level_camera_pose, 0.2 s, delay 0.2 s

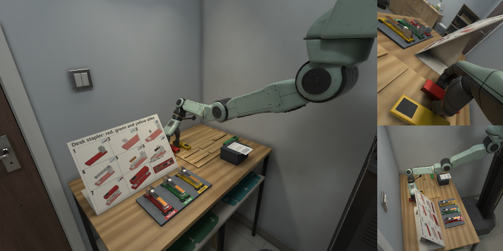R -113 573 981, -1 100 -1, -68 -2 -73, 44, tips 19 24 149, 31 87 150, 8 88 150, -13 49 80. Base. Camera 1383, -1 41 91, 100 2 0
R472643495499600499432498427044t500500500i500500500m500500500r500500500 B500500500

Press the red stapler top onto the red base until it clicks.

R472643495499600499432498427036t500505500i500495500m500495500
